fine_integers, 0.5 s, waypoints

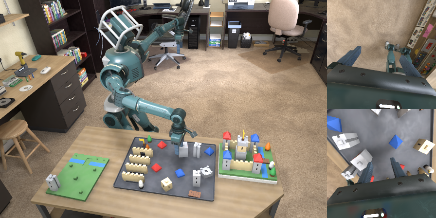R 511 -539 122, -1 0 -100, -14 -99 0, 50. L 358 342 315, 0 1 -100, 0 -100 -1, 110. Base. Camera 693 -1435 1006, -22 79 -57, 97 23 -5
51108,-53923,12210,-31310,2201,86,5028,35817,34174,31487,-31362,-72,-47,11000,0,0,0

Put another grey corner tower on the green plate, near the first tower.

59964,-45542,11346,-31261,2546,-70,5028,35804,34173,31516,-31370,-74,-43,11000,21,3,-1
